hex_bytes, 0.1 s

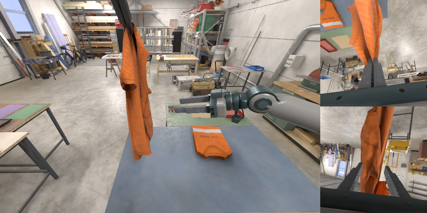R 84 260 430, -87 32 38, -40 2 -92, 62. L -108 -7 499, 4 71 70, -100 1 5, 3. Base. Head 0 31. Camera 1677, 0 53 85, 100 0 0

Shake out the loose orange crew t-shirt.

83F7F885184F7F97FB8367D77F681E76D7FF76BFFF800800800800800
